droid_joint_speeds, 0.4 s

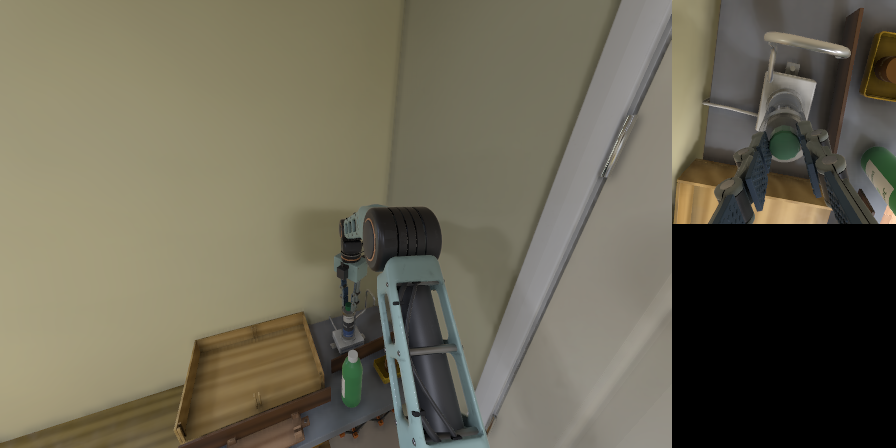R joints 3 40 2 78 -2 62 50, 617 -22 187, 1 0 -100, -78 -63 -1, 28. Torso joints 442. Base. Camera 13 121 740, 91 -14 -38, -15 -99 0

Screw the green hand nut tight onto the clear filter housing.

[-0.24, 0.01, -0.38, 0.00, 0.27, 0.00, 1.84, 0.82, 0.001, 0.000, 0.000, 0.000]
